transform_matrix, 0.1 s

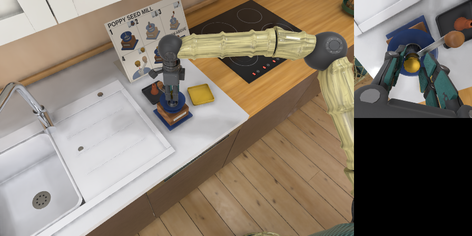R 864 -205 159, -1 0 -100, 55 -83 -1, 36. Camera 469 263 908, 34 -43 -84, -78 -62 0
matrix: 0.835 0.551 -0.012 0.864 0.551 -0.835 -0.001 -0.205 -0.010 -0.006 -1.000 0.159; gripper: 0.036

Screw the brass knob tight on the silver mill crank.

matrix: 0.509 0.861 -0.010 0.864 0.861 -0.509 -0.005 -0.204 -0.010 -0.006 -1.000 0.158
